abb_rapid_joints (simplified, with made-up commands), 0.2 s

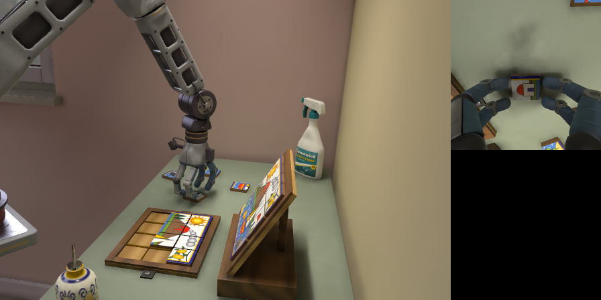R joints 10 42 107 0 31 -24, 826 -95 789, 0 0 -100, 97 24 0, 50, tips 19 -33 132, 18 33 132, -18 33 132, -18 -33 132. Torso joints 371. Base. Camera 142 -841 1242, 69 65 -31, 69 -72 4
MoveAbsJ [10.2,41.5,107.4,0.2,31.2,-24.1], v10, fine, tool0;
g_MoveTo 50.0;
Set_thumb [18.5,-32.8,132.0];
Set_index [18.4,33.2,132.4];
Set_middle [-18.4,32.9,132.4];
Set_ring [-18.4,-33.1,132.4];
Set_torso [370.7];
Set_base [0.0,0.0,0.0];

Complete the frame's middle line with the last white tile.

MoveAbsJ [10.2,42.6,107.4,0.2,30.1,-23.6], v50, fine, tool0;
g_MoveTo 46.8;
Set_thumb [18.5,-31.3,130.5];
Set_index [18.4,30.7,130.9];
Set_middle [-18.4,30.9,130.9];
Set_ring [-18.4,-30.6,130.9];
